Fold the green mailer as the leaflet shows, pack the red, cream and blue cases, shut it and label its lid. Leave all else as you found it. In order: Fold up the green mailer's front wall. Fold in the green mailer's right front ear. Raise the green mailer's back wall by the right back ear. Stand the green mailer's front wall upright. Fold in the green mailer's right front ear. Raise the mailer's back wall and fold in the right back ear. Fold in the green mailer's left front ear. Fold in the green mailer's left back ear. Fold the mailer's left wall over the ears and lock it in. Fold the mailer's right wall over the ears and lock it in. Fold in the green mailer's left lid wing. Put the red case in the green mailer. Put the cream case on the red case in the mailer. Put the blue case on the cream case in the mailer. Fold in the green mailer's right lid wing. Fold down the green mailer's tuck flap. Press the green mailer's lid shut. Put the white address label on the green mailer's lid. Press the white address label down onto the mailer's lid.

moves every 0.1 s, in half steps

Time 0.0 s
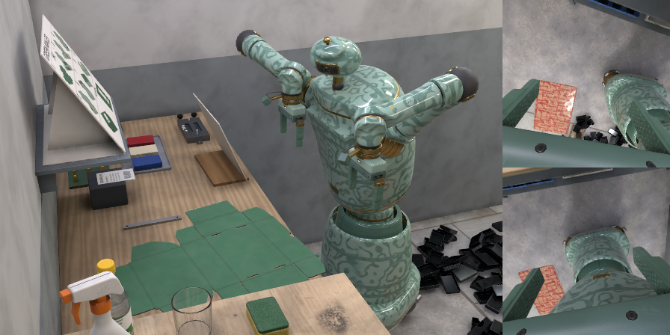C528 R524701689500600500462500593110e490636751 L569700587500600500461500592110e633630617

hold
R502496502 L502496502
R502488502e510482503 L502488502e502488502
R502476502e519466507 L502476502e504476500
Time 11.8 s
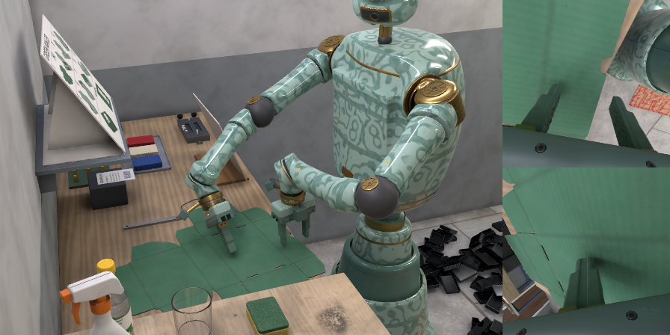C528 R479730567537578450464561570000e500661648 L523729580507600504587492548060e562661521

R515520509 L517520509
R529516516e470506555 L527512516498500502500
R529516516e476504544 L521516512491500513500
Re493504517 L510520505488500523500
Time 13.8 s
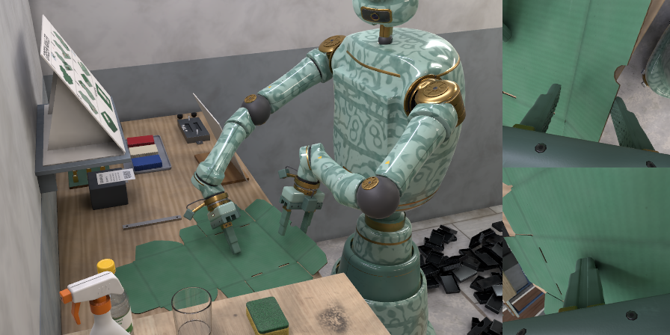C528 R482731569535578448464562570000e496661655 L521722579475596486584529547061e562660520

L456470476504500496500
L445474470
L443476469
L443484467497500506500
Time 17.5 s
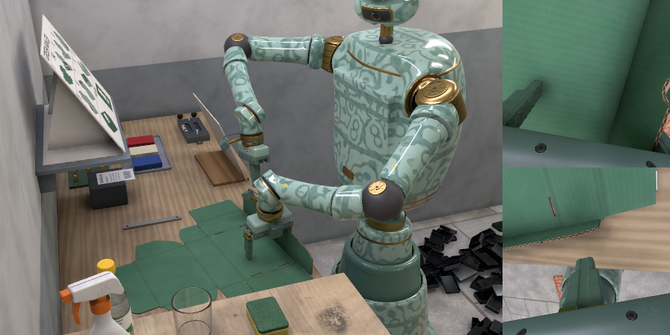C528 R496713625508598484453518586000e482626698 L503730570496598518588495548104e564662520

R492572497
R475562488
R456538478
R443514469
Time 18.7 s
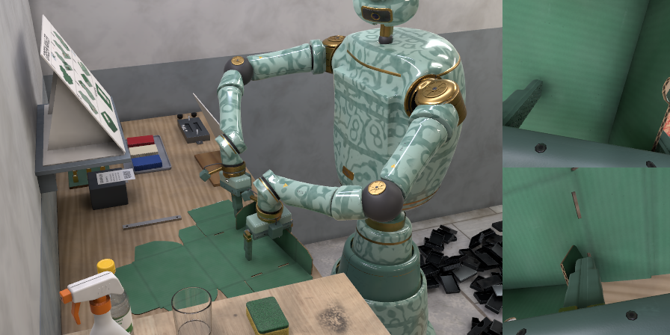C528 R482723602508599485452517586000e483637675 L503730569496598518588495548104e564662520

R434494497e499502492
R416496503502500500510e503504488
R405498498506502502507
R401504490508502503529
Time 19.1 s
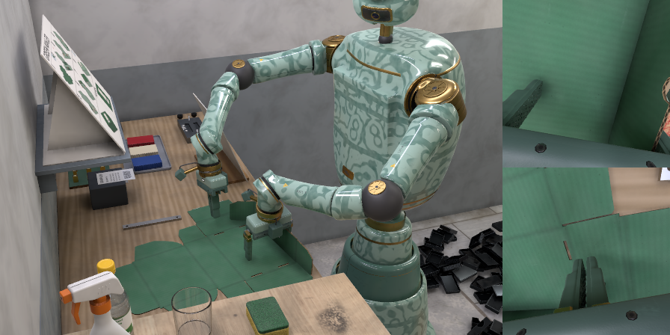C528 R463722602507599488453514587004e484639671 L503730569496598518588495548104e564662520

R403512486508500505500
R412520485508500505540
R441534489504500504525
R469544490502500504516
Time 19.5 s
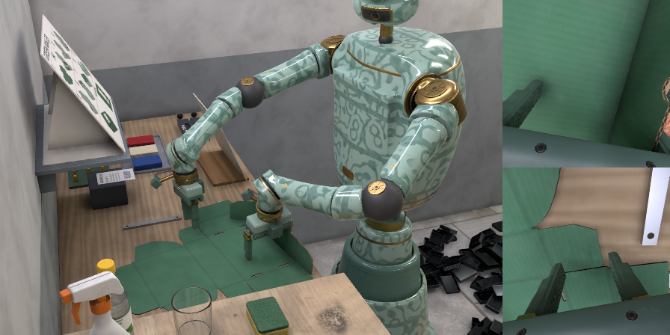C528 R448727599505600492452509587060e491647654 L503730569496598518588495548104e564662520

R486542495
R496532496500500502500e529526463
R498520498e515514483
hold
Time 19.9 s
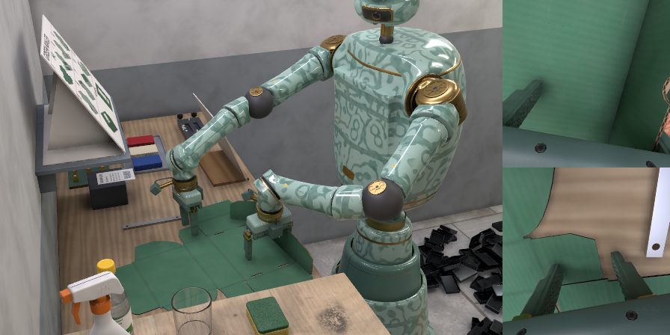C528 R447731599504600493452508587060e497653646 L503730570496598518588495548104e564662520

hold
R505508484496498504500
R514506471495498506500 L502520500
R515504469
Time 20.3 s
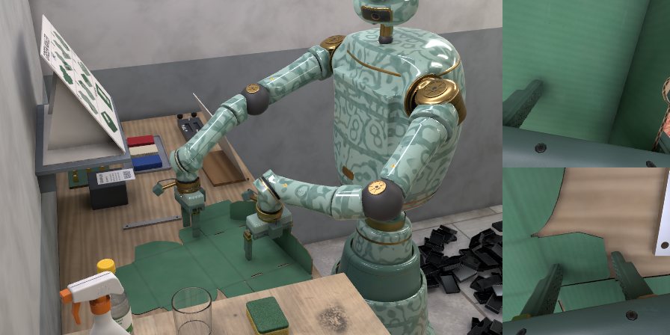C528 R449731596500600492451507587061e495651649 L503730569496598518588495548104e564662520

R512504477494498500500
R507504483
hold
R507500485
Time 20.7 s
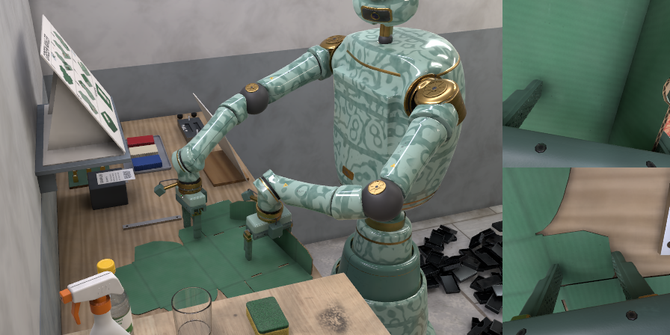C528 R449731596499600492451507587062e494651650 L503730569496598517587495548104e564662520

R507494485
R507484485496500496500
R509476485494500495500
R510466481487500493500
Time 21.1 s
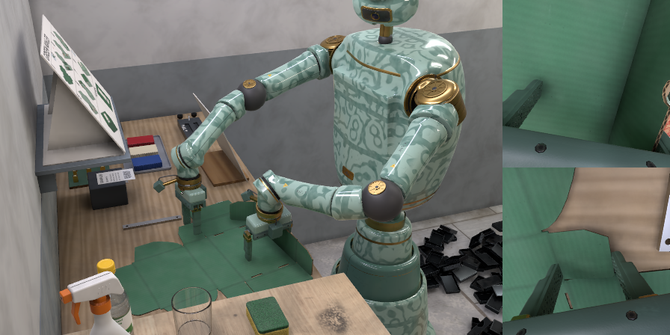C528 R449727595501599490451509587062e492648652 L503730569496598517587495549104e564662520

R512462479483500491500
R509476485487500491500
R502500498496500494500
R493524515502500500500
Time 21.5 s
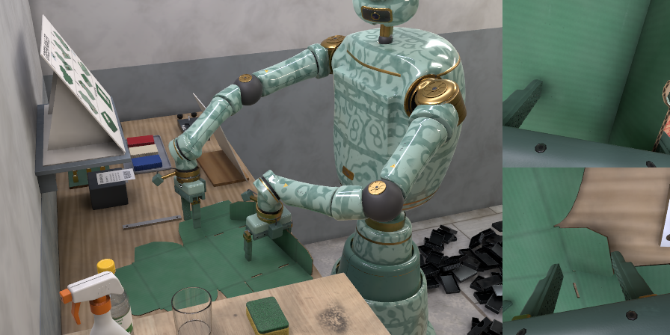C528 R450723594504599484451516586060e489646656 L503730569496598517587495549104e564662520

R486538525508500503500
R488546519510500505500
R496542502508500503500
R503526492
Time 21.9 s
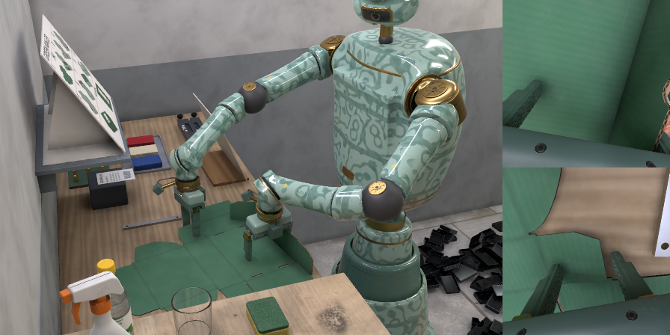C528 R448731597501599490451509587060e493651653 L503730569496598517587495549104e564662520

R505508486
R508506481498500500500
R512504477
R508500481496500498500
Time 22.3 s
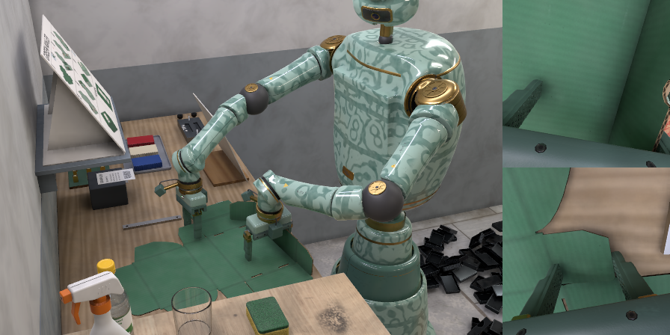C528 R450731595500600491451507587061e494651650 L503730569496598517587495548104e564662520

R505492490494500497500
R505478488487500493500e482480524
R505468486483498489500e479478532
R508460481477498486500e477482540
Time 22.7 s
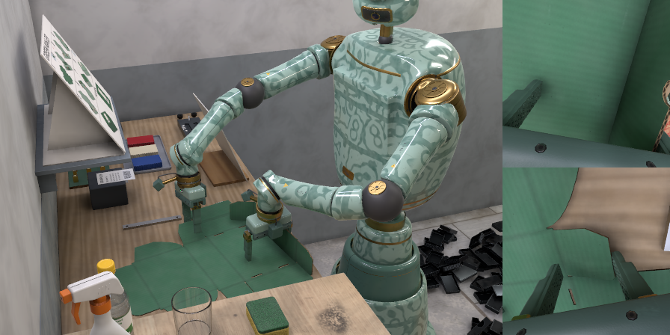C528 R450726594504598483451517586061e491648655 L503730569496598517587495549104e564662520

R512456477475500484500e479484542
R515460469485500491500
R515474465500500502500
R503494464513500517500
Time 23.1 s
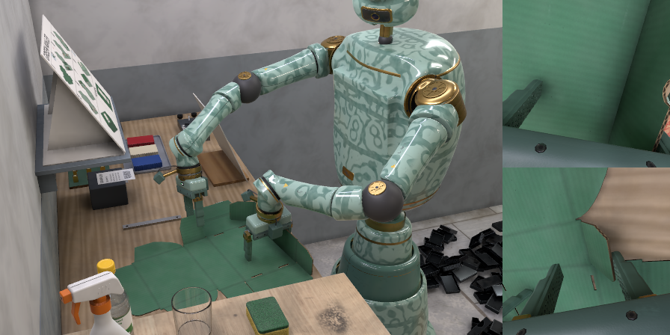C528 R453719588506597477452523584060e489644657 L503730569496598517587495549104e564662520

R485510467522502526481
R478518474522502528500
R478518482516502525460
R483512493511502515460
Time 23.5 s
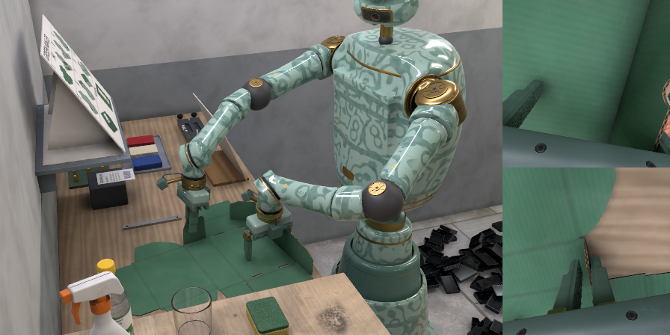C528 R449722583488599491450502587003e496645644 L503730569495598517587495549104e564662520

R490506501
hold
hold
hold
R494502500500502502507
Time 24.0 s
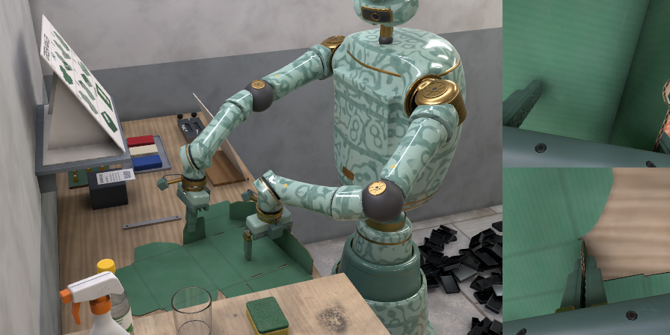C528 R449722583487599492451501587002e497646642 L503730569495598517587495549104e564662520

R500494506498502506500
R509484513495500512500
R524474522493500515500
R536472527493500517500e463432561
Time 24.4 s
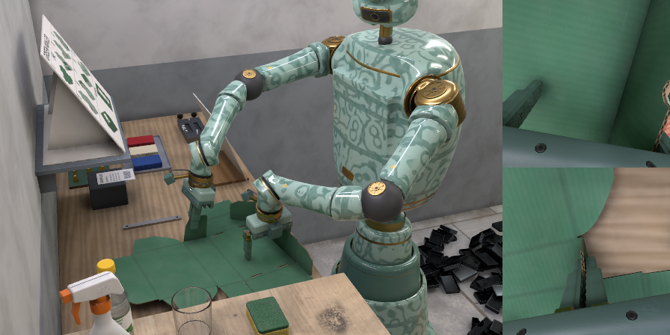C528 R452720585479597488451500587003e489638653 L503730569495598518588495548104e564662520

R544476526493500517500e476434548
R548486528491498515507
R550498528491498515500e485476541
R550508526491498515500e489496535
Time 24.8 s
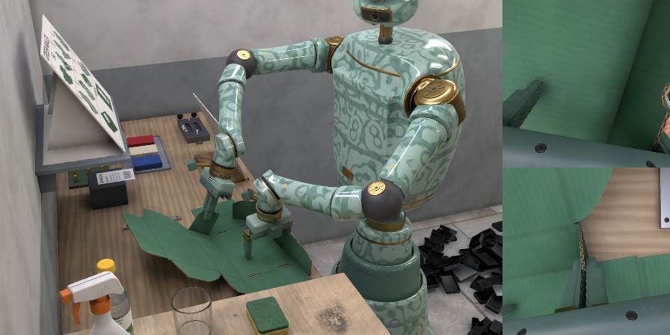C528 R461717592465592481452500588004e485628663 L503730570496598518588495547104e564662520

R548520524493498515500e492510527 L504520500503500492500
R546532522493498515500
R540544521493498515500
R531548515495498514500e501554510
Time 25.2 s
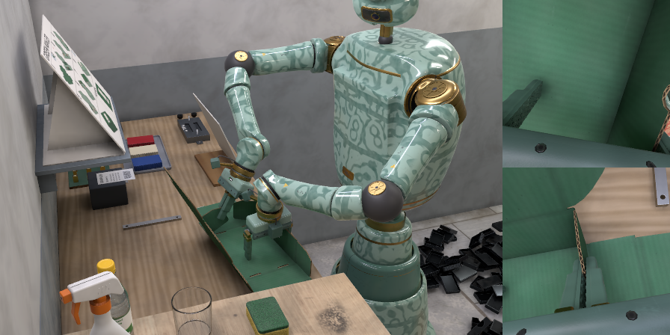C528 R470721596454585474451501587003e484632667 L503730570496598518588495547104e564663520

R521544510495500512500e501562516
R513540507497500508500e503554512
R506538503498500504500e504538504
R500534500e506524498
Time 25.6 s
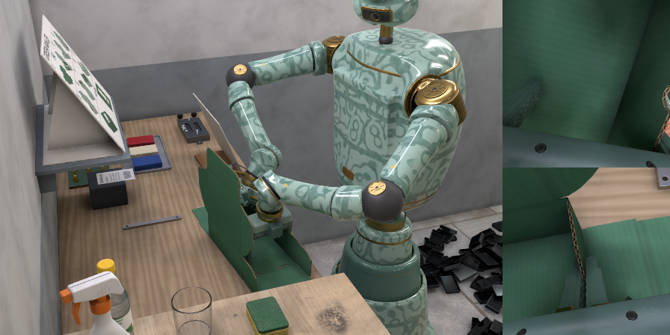C528 R474728598447579471451500587003e484642669 L503730570495598518588495547104e564663520

R498524498500500498500
hold
hold
hold
R494514502498500500490 L502518502
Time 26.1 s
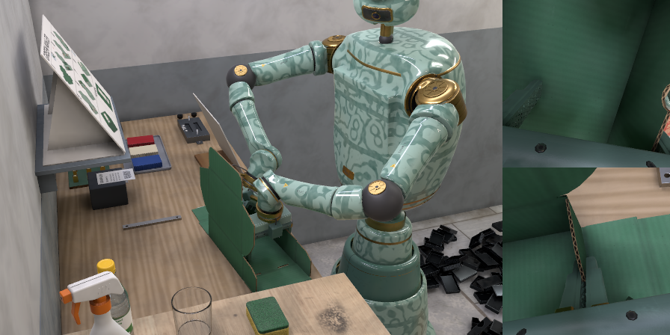C528 R474728598448580471451500587003e484642669 L503730570496598518588495547104e564662520

R493510509 L499518508
R486508519 L494518521
R478508530 L487520533
R473510536 L483520542
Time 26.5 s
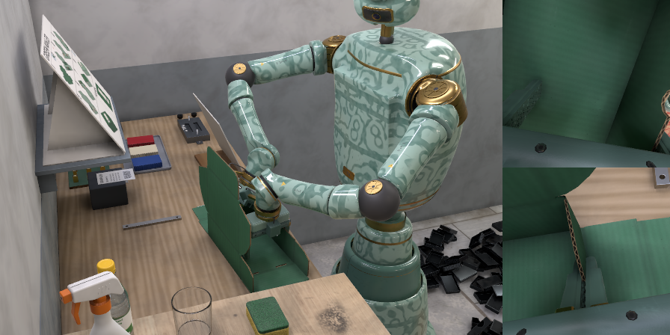C528 R473728601449581470450500586002e483641673 L501730572496598517587496549104e562663523

R473510538e495512539 L486518545
R473508536e498518544 L486518545
R473508536e499516542 L486518545
R473508538 L488518545
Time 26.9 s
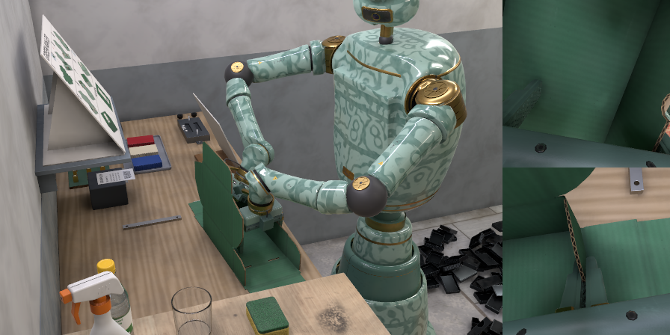C528 R469728609448580470450500587003e483643682 L497730579495599516587496549105e556663528

R475508536 L487518543
R478510528 L493518535
R483514517 L496518524
R489514511 L501518516
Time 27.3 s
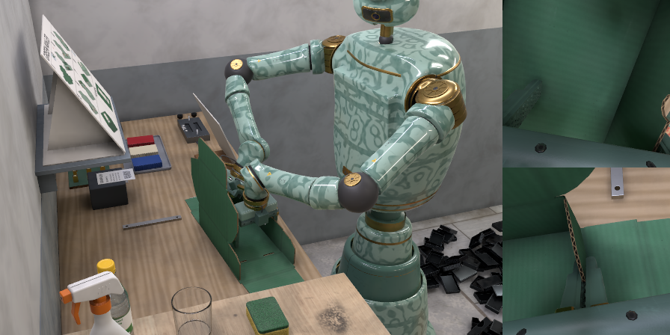C528 R466728614448580469450500587002e482642687 L494730584495599516587496549105e553663532

R491514507
L503518512
hold
R490514505502504500500
R496518502502512500500 L504516506
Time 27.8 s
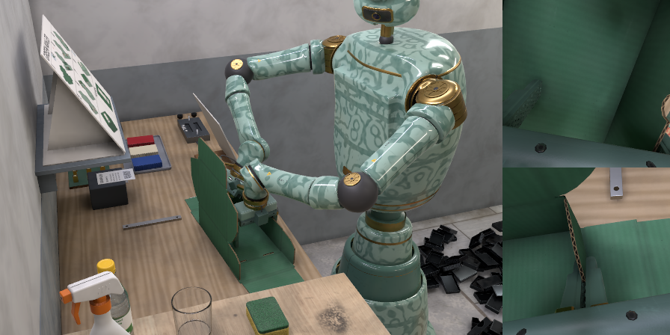C528 R466728614447580470450500587002e482642687 L494730584495599516587496549105e553663533

R500520500500520500500 L504512498
R502522500 L509498491504510496500
R500522504502510500500 L518484480500516502500
L537480457500510504500
